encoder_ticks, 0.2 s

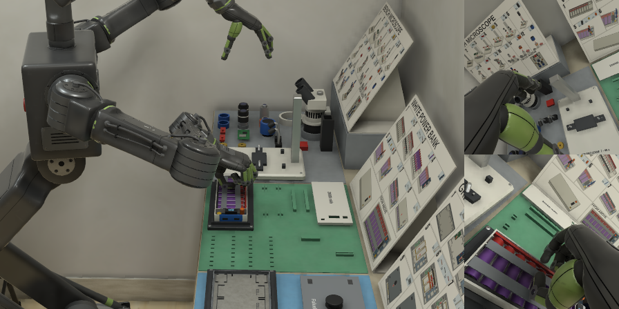R joints 76 40 -100 128 25 -91 101, 439 -122 821, 15 -3 -99, 98 -14 15, 6, tips 17 32 106, 18 62 108, 7 43 74, -10 40 66, -22 40 59. L joints 113 28 -80 100 79 -95 70, 490 68 1117, 0 0 -100, -100 0 0, 96, tips 15 12 123, 21 -106 124, 4 -106 125, -13 -107 122, -28 -104 102. Torso joints 350. Base. Camera 112 -1842 1743, 16 89 -43, 98 -17 1
2917,2501,914,3510,2331,1010,3201,6,17,32,106,18,62,108,7,43,74,-10,40,66,-22,40,59,3335,2369,1136,3188,2941,963,2850,96,15,12,123,21,-106,124,4,-106,125,-13,-107,122,-28,-104,102,350,0,0,2048

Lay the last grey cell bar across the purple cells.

2919,2504,915,3512,2335,1009,3199,6,17,31,106,18,62,108,7,43,74,-10,40,65,-21,39,59,3335,2369,1136,3189,2941,964,2850,96,15,12,123,21,-106,124,4,-106,125,-13,-107,122,-28,-104,102,350,0,0,2048
